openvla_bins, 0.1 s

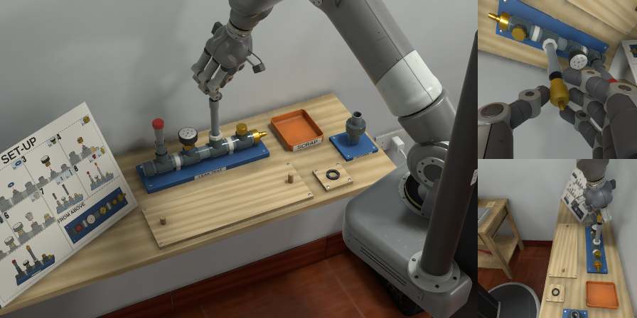R -58 -188 1878, -31 61 73, -69 38 -62, 23, tips 0 -21 175, 30 15 176, 0 25 179, -30 15 176. Base. Camera 1395, -1 -73 -68

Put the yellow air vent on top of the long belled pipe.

128 131 130 128 127 129 13 128 128 128 128 128 128 128 128 128 128 128 128 128 128 128
